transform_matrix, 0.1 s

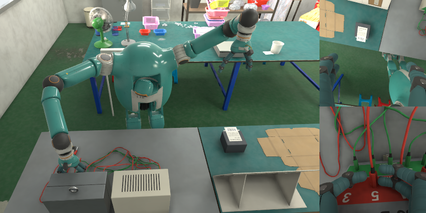R 554 -432 100, 9 0 -100, 17 99 1, 18, tips 0 -19 129, 12 18 131, -12 16 129. L 397 382 522, 0 0 -100, 0 -100 0, 126, tips 0 75 145, 12 -74 147, -12 -74 147. Base. Camera 1204 -163 1052, -74 17 -65, 21 98 2
right matrix: -0.981 0.171 0.092 0.554 0.172 0.985 -0.003 -0.432 -0.091 0.013 -0.996 0.100; gripper: 0.018; thumb: 0.000 -0.019 0.129; index: 0.012 0.018 0.131; middle: -0.012 0.016 0.129
left matrix: 1.000 0.000 0.003 0.397 0.000 -1.000 0.000 0.382 0.003 0.000 -1.000 0.522; gripper: 0.126; thumb: 0.000 0.075 0.145; index: 0.012 -0.074 0.147; middle: -0.012 -0.074 0.147
base: 0.000 0.000 0.000

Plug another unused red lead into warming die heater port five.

right matrix: -0.982 0.168 0.090 0.552 0.169 0.986 -0.006 -0.429 -0.089 0.009 -0.996 0.115; gripper: 0.021; thumb: 0.000 -0.019 0.130; middle: -0.012 0.022 0.132
left matrix: 1.000 0.000 0.003 0.397 0.000 -1.000 -0.001 0.382 0.003 0.001 -1.000 0.522
